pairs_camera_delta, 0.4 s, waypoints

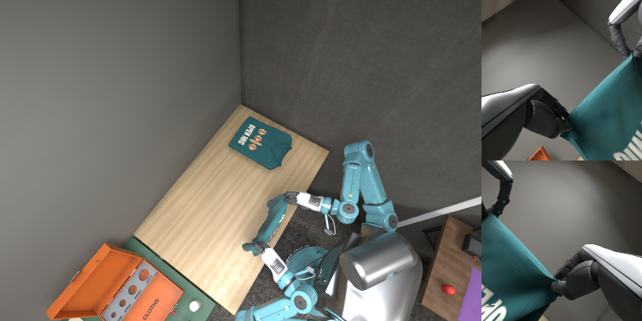R 187 158 955, -57 9 81, -71 -54 -44, 0, tips 17 37 124, 21 52 126, 6 52 125. L 68 318 882, -43 -10 90, 53 77 34, 1, tips 17 -37 125, 22 -54 126, 4 -53 126. Base. Camera 1385, -2 -42 -91

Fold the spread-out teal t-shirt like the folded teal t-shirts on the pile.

R: position x=-6 y=+0 z=+9 rotation rx=-0.5 ry=+0.3 rz=-0.1 thumb thumb_x=+4 thumb_y=+41 thumb_z=-23 index index_x=-3 index_y=-30 index_z=-17 middle middle_x=-1 middle_y=-15 middle_z=-9 | L: position x=-6 y=+0 z=+9 rotation rx=-0.5 ry=+0.5 rz=-0.2 grip=-1 thumb thumb_x=+4 thumb_y=-42 thumb_z=-24 index index_x=-3 index_y=+30 index_z=-17 middle middle_x=+1 middle_y=+15 middle_z=-9 | base forward=+0 left=+0 turn_left=+0.0
